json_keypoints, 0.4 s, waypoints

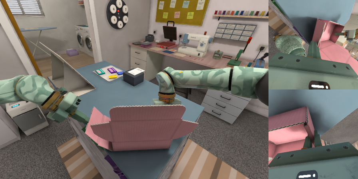R 499 -118 894, -38 -3 -92, 5 -100 1, 9. L 473 198 952, 4 -65 -76, 5 -75 65, 0. Base. Head 0 35. Camera 177 24 1307, 82 -1 -57, 0 -100 2
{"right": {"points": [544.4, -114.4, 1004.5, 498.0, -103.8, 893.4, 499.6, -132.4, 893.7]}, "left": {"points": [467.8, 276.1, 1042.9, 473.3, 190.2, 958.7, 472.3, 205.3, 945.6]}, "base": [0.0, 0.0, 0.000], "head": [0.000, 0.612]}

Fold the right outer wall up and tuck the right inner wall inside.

{"right": {"points": [544.4, -114.2, 1003.4, 498.1, -105.1, 892.3, 499.6, -131.1, 892.6]}, "left": {"points": [475.1, 174.9, 1086.6, 477.3, 115.2, 981.3, 475.5, 144.8, 969.3]}}
